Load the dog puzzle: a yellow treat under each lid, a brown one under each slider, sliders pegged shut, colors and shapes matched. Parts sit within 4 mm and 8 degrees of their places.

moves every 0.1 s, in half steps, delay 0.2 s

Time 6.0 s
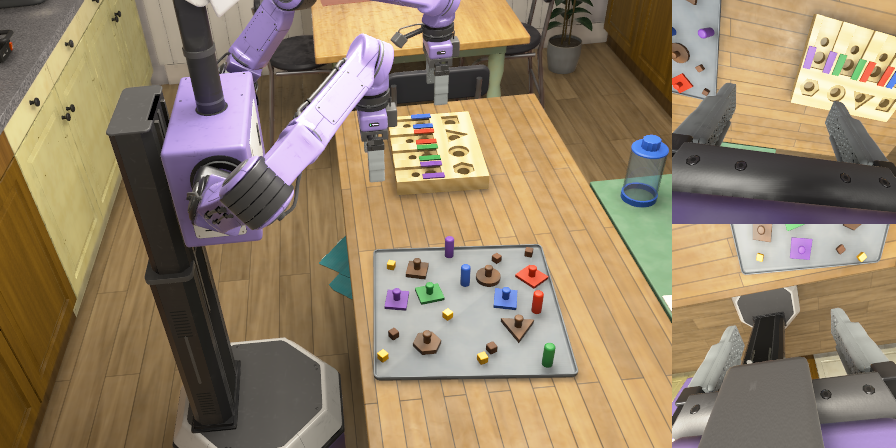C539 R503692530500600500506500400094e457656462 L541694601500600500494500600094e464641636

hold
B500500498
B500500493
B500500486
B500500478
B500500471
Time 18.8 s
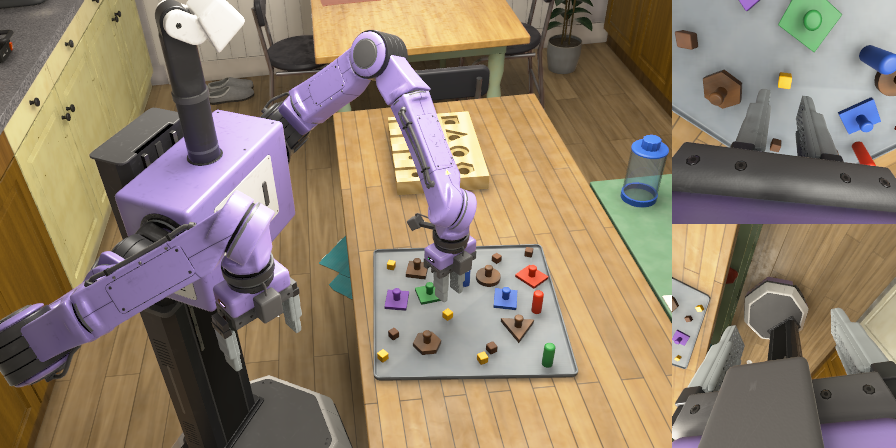C539 R458692417500600500423500436094e383671405 L537756503500600500582501557030e508652565

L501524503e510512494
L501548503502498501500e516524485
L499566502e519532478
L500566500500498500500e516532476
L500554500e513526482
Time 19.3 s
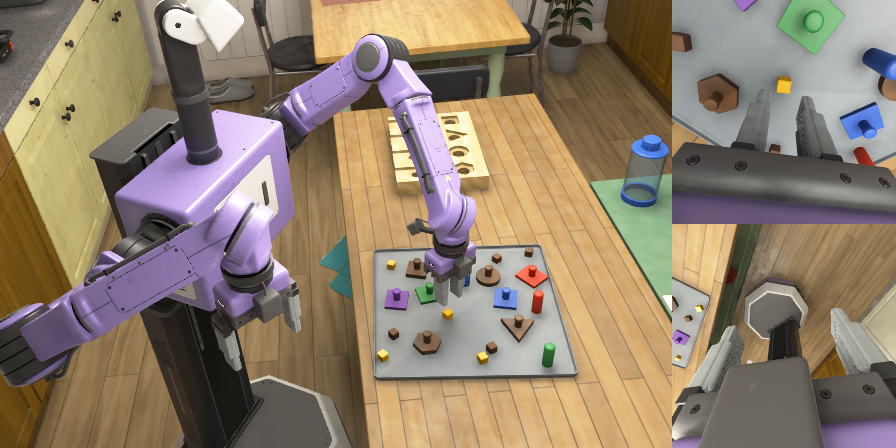C539 R458692418500600500423500436094e383671405 L537760503499600500582500558030e509653564

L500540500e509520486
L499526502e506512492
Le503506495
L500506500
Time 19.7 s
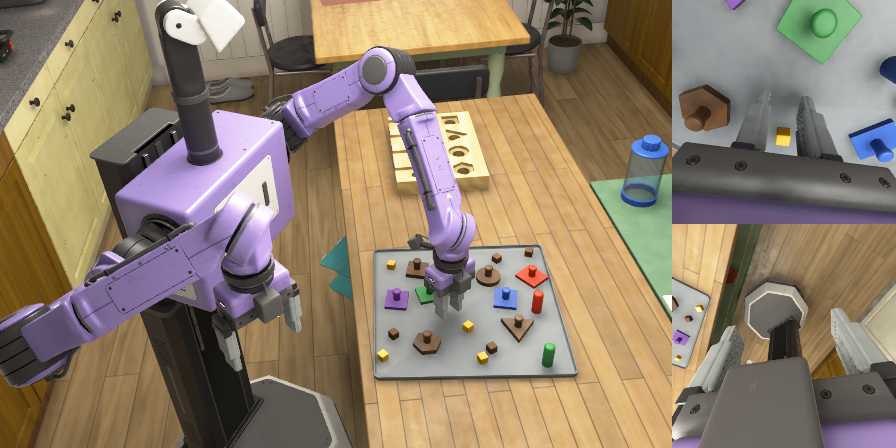C539 R458692417500600500423500436094e383671405 L537769503499600500582500558030e512658561

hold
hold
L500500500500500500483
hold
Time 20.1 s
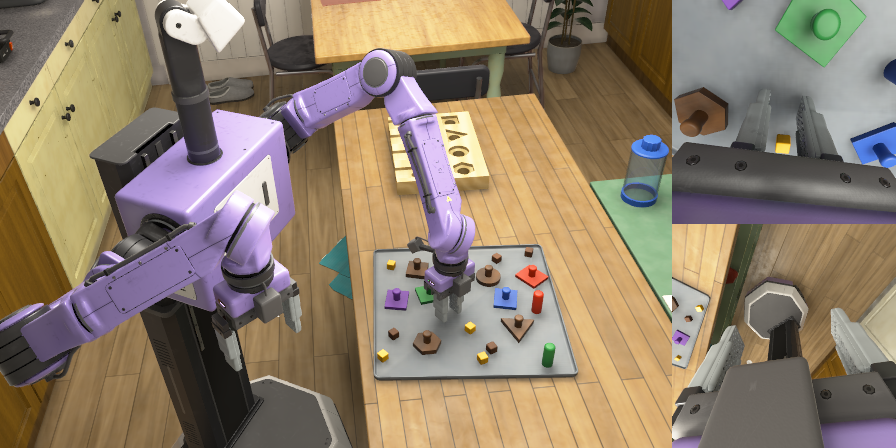C539 R458692417500600500423500436094e383671405 L537770503500600500582500558030e512659560

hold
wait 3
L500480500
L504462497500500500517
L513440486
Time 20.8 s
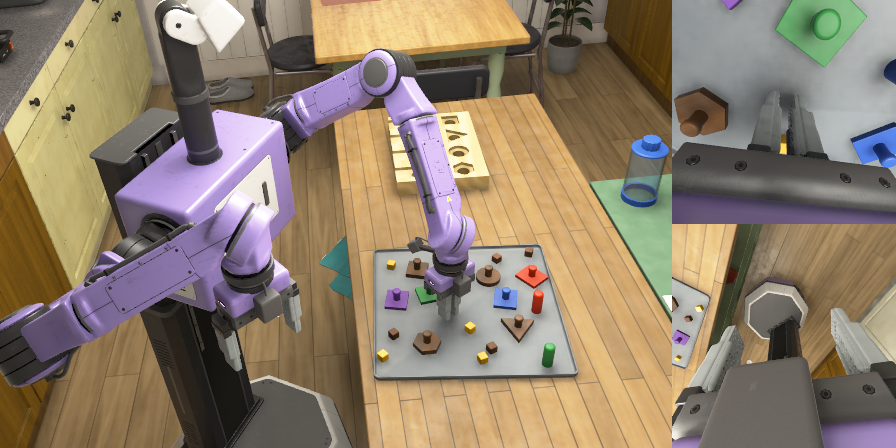C539 R458692417500600500423500436094e383671405 L537770503500600500582500558013e512659560

L526434473
L540440459
L545456453
L540472457
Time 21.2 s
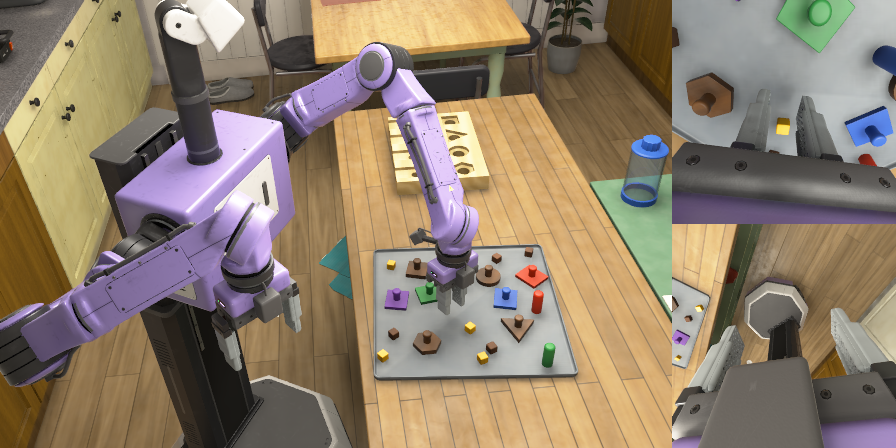C539 R458692418500600500423500436094e383671405 L539762501500600500581500558030e510656562

L532482466e509522482
L518490480
hold
hold
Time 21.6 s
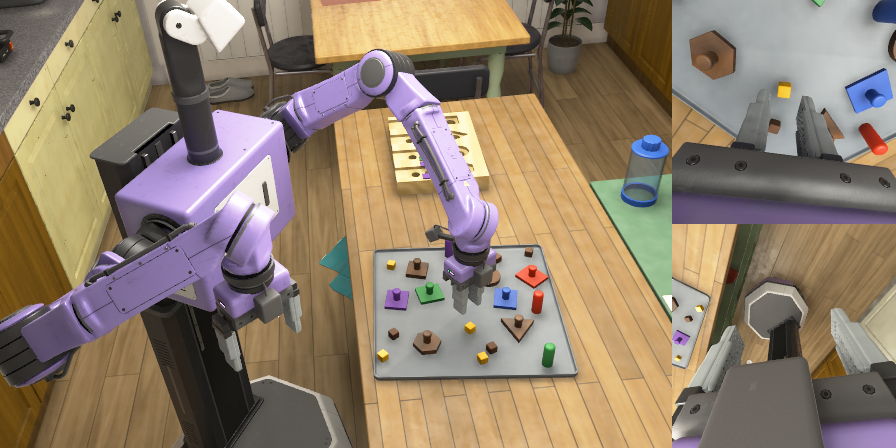C539 R458692417500600500423500436094e383671405 L546756494499600500582500558030e511659558

hold
hold
L502526501501496498500
L503550499501494498500
L503566499500494500500
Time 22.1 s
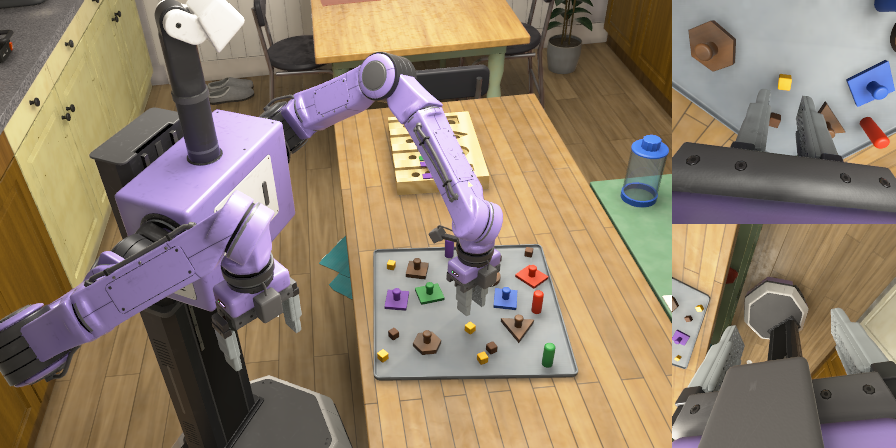C539 R458692417500600500423500436094e383671405 L547756493500600500582500558030e512660557

L503564499
L500554500
L499540502
L499524502
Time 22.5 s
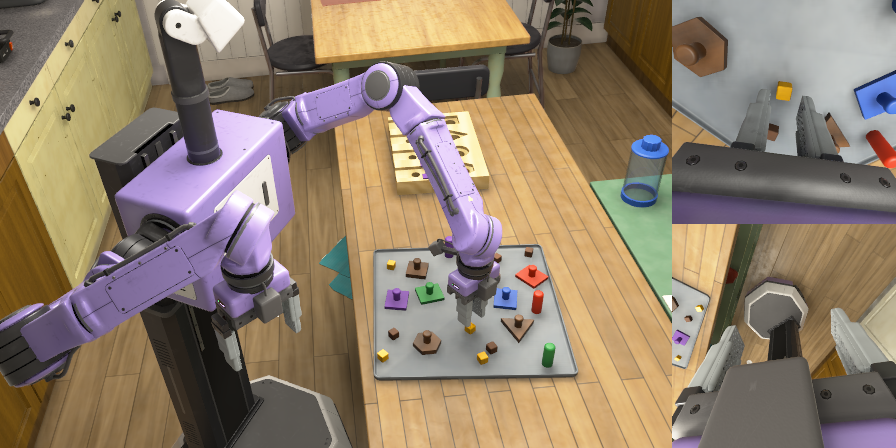C539 R458692417500600500423500436094e383671405 L547765493500600500580500560030e513664555

L499514502
hold
hold
hold
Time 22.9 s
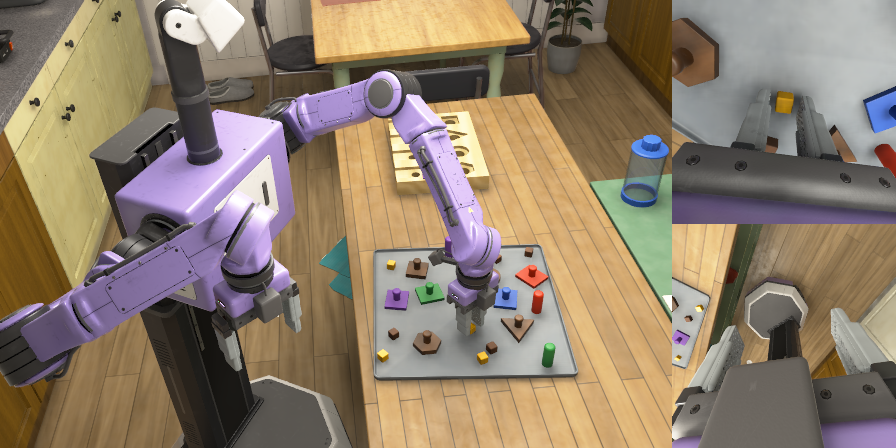C539 R458692417500600500423500436094e383671405 L547770493500600500580500560030e514667553

L500500500500500500483
hold
hold
hold
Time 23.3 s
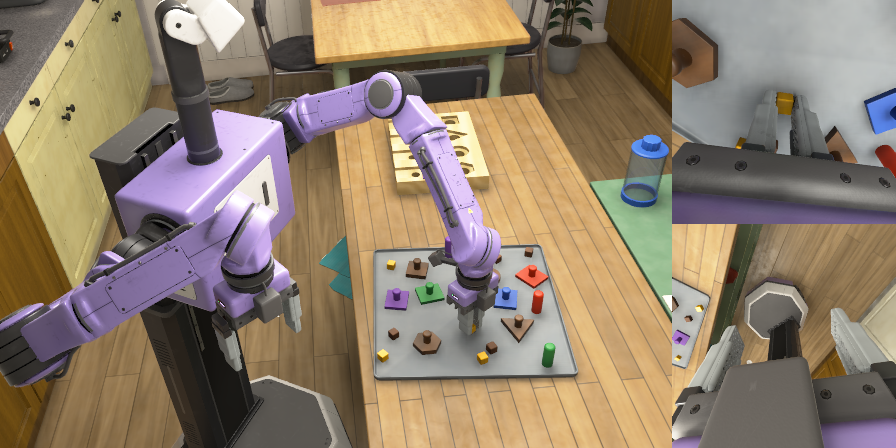C539 R458692417500600500423500436094e383671405 L547771493500600500580500560016e514667553

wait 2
L501474503500502500500
L502450510500504500500
L503424535500508500500e492452549
L505416564500510500500e493444574
L507426596500512500500e493444599
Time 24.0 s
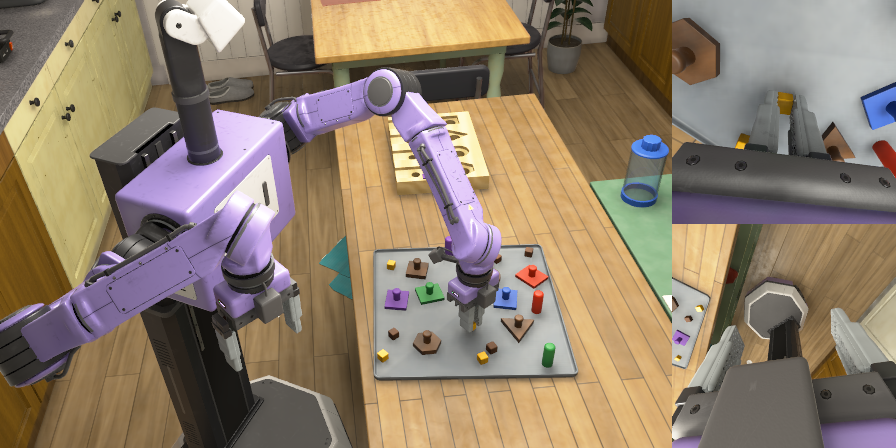C539 R458692417500600500423500436094e383671405 L547767493500600500580500560016e513665554

L509444620500512500500e491450611
L509466635502514501500e490462617
L510480642502514501500e489474619
L510492645502514501500e487484620
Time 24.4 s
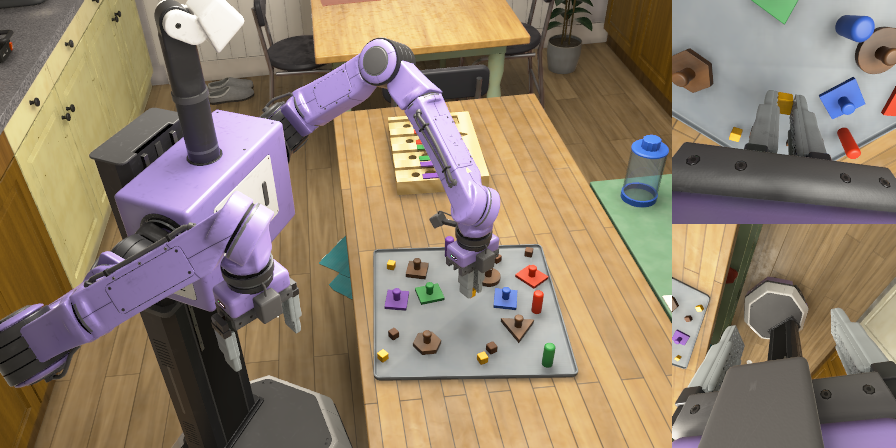C539 R458692417500600500423500436094e383671405 L548755507501600499584500555016e512656569

L510496645502512501500e483494618
L510500645502512501500
L510500645502512501500
L510502647502514501500
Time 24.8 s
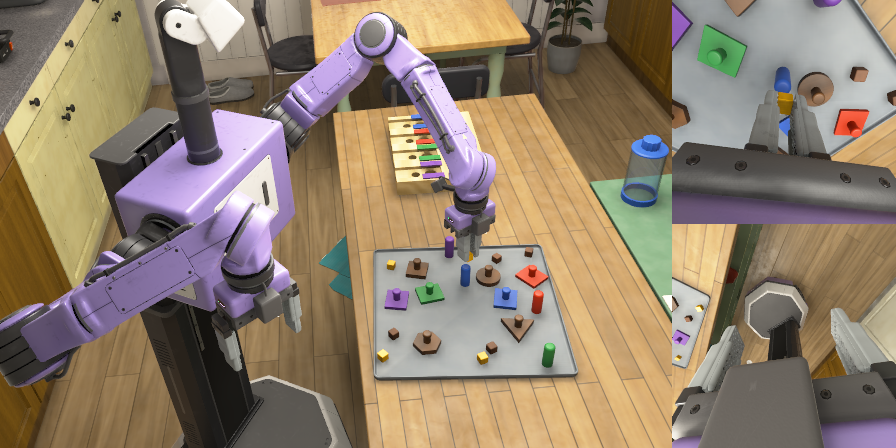C539 R458692417500600500423500436094e383671405 L550752530500600499588500548016e510652589

L510502647502514501500e460522616
L510502647502514501500e454530613
L510502645502512501500e451536607
L512502641502512501500
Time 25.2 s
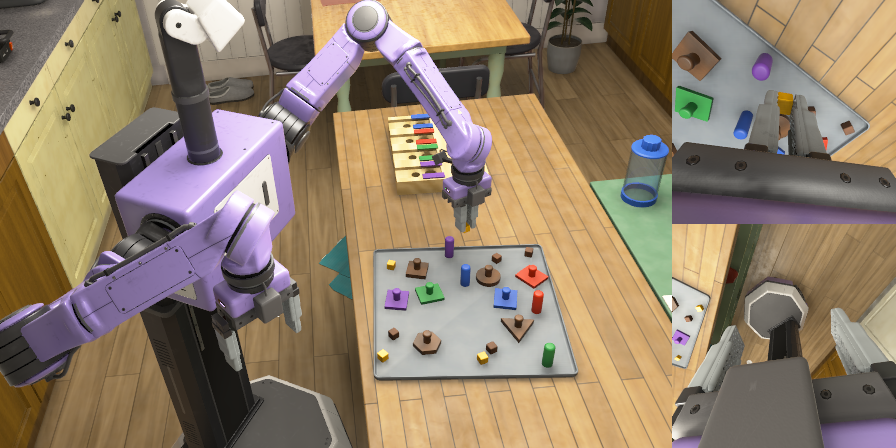C539 R458692417500600500423500436094e383671405 L552752555500600499591500541016e504654609

L509504635502512501500e449500551
L506504636502514501500e455444487
L508502641502512501500e462416446
L512496646503512499500e473426441
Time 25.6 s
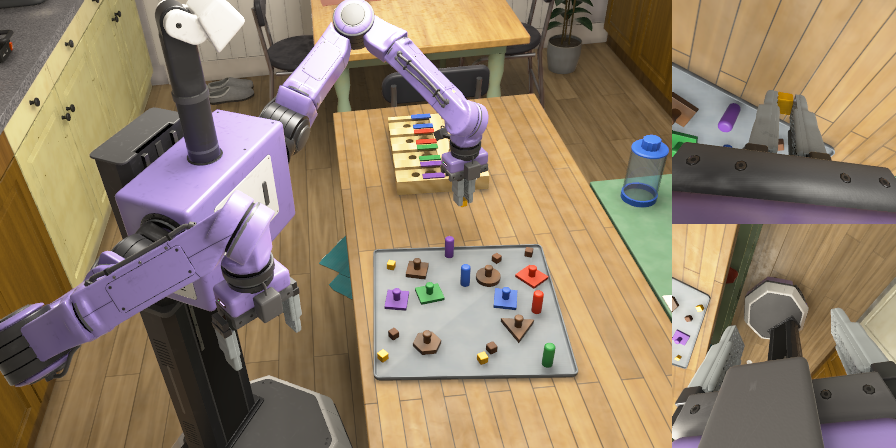C539 R458692418500600500423500436094e383671405 L554752578500600499594500534016e496659625

L516494647504512497500e483456461
L516496647503512499500e491480482
L513500648503512499500e497496496
L510500647500514500500e505504503
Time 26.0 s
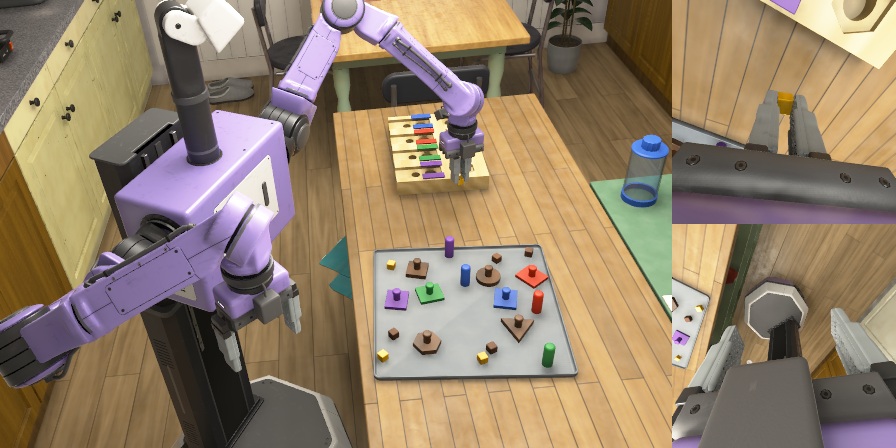C539 R458692417500600500423500436094e383671405 L556752601500600499596500527016e490648618

L510500645500514500500e512510503
L510500642502514501500e520518505
L511500643503514499500e526526506
L511500643503514499500e531532508
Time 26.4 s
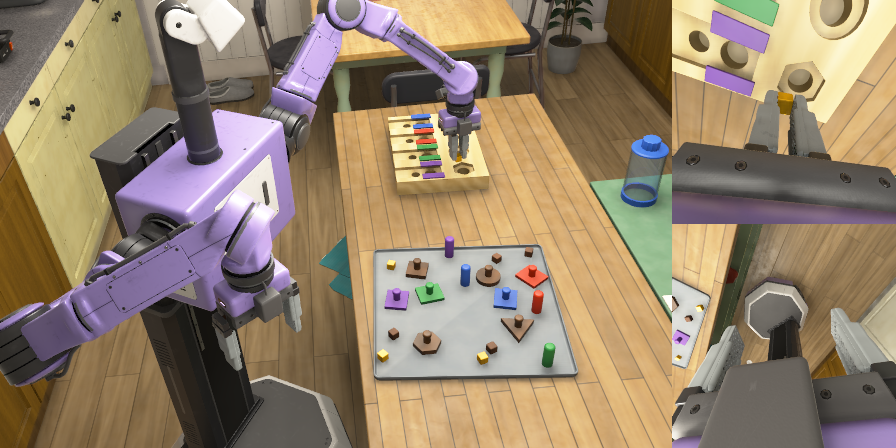C539 R458692418500600500423500436094e383671405 L558752626500600499598500520016e490648618

L510500645501512498500e534542512
L510500645501512498500e539552516
L511502643500512500500e541566522
L513502639502514501500e534580536
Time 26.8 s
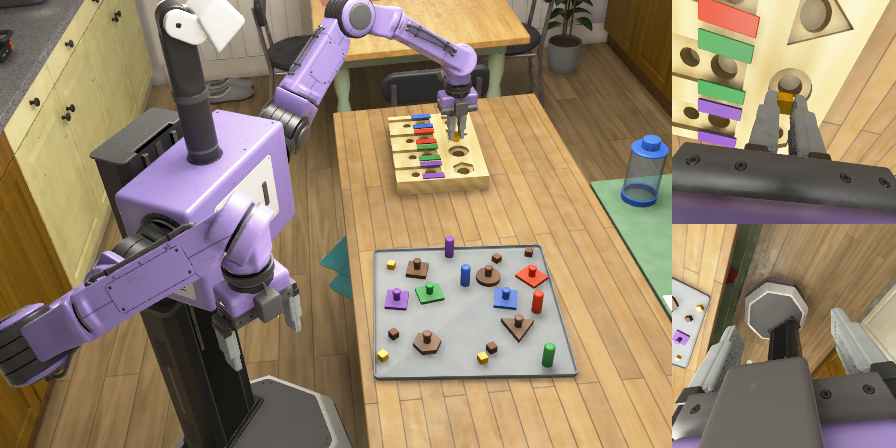C539 R458692418500600500423500436094e383671405 L560752650500600500599500513016e495653620

L513504635502514501500e522598551
L510510622501512498500e513608555
L506514603501510498500
L501520572
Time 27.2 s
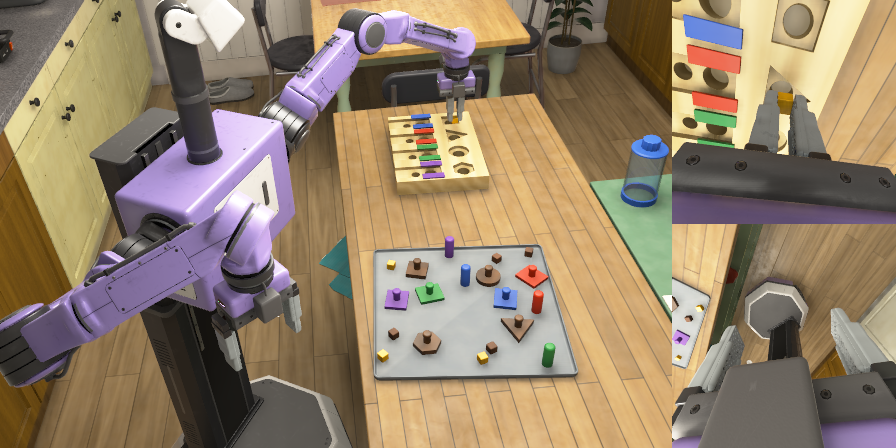C539 R458692417500600500423500436094e383671405 L562752674499600500600501505016e501666626

L499524539
L499522515
hold
hold
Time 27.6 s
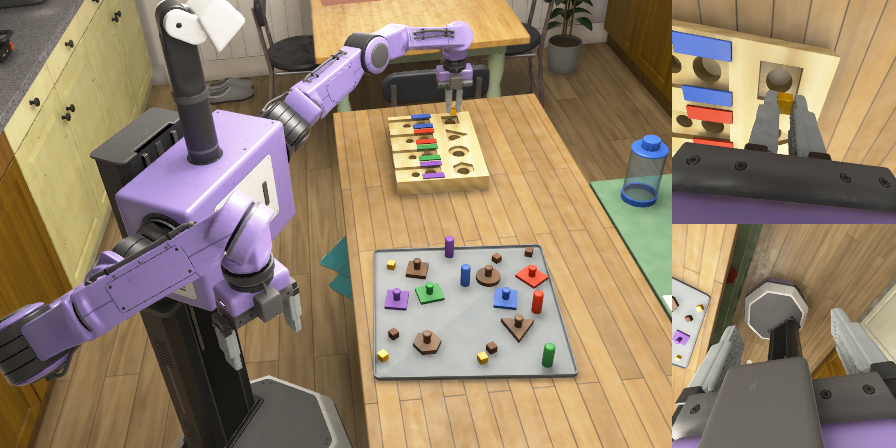C539 R458692418500600500423500436094e383671405 L563755688500600500600500500016e503682632

hold
L493520501500498500500
L486538502
L486544502
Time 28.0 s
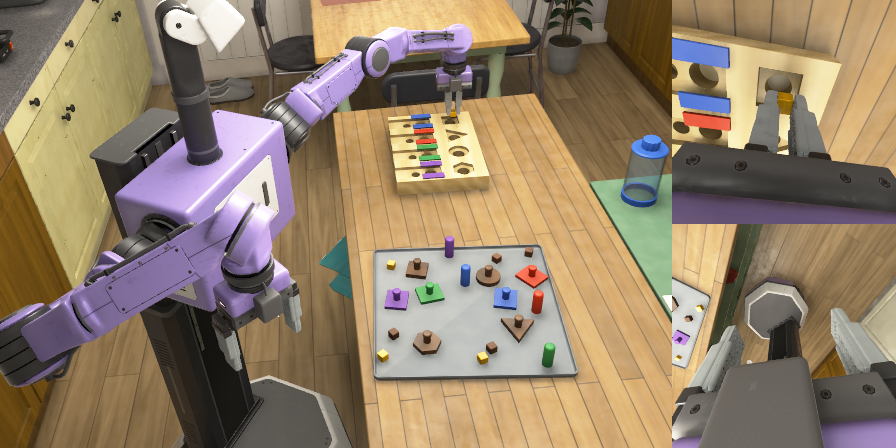C539 R458692417500600500423500436094e383671405 L563757688500600500600500500016e503683632

L493536501
L497524501
L500514500
hold
